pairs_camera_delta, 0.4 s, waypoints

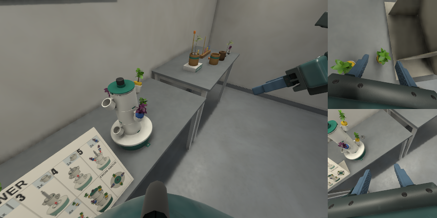R 276 -60 349, -35 18 92, 86 -33 39, 58. L -550 311 393, 46 38 80, 61 52 -60, 68. Base. Camera 628, 0 -75 -66

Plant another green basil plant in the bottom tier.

R: position x=+0 y=+0 z=+0 | L: position x=+25 y=+59 z=+69 rotation rx=-0.6 ry=-0.4 rz=+0.4 | base forward=+0 left=+0 turn_left=+0.0
